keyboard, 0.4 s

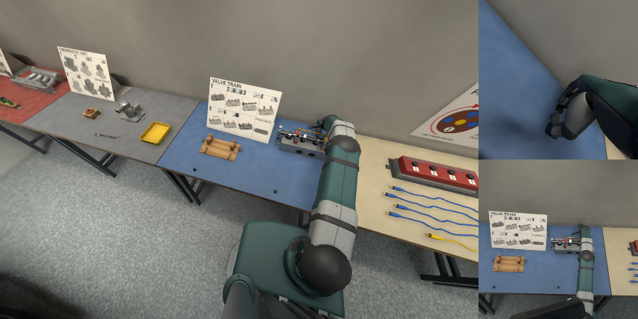R 508 784 716, 11 99 0, 29 -3 96, 16, tips 17 25 106, 17 68 107, 6 44 74. Base. Camera 780, 0 84 54, 100 0 0

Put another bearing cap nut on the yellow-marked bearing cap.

> s1 x7 thumb 1 5 0 index 0 -6 0
